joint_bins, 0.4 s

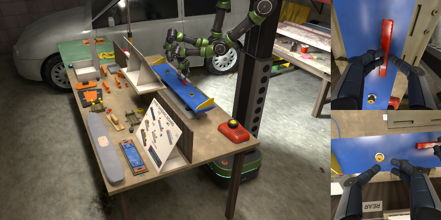R joints 18 0 109 -35 -95 -118, 431 -397 235, -3 5 -100, -3 100 5, 23, tips 0 -21 145, 12 19 147, -12 19 146. L joints -48 33 48 28 -105 50, 401 -201 146, 5 -1 -100, -100 -2 -5, 9, tips 0 15 145, 12 -11 144, -12 -11 144. Torso joints 837. Base. Camera 1329 1589 1154, -33 -77 -54, -92 40 -1

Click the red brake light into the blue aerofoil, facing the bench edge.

128 128 128 128 128 128 47 128 127 128 128 129 128 128 129 128 128 128 127 128 128 128 53 128 128 128 128 125 129 128 125 129 128 128 128 128
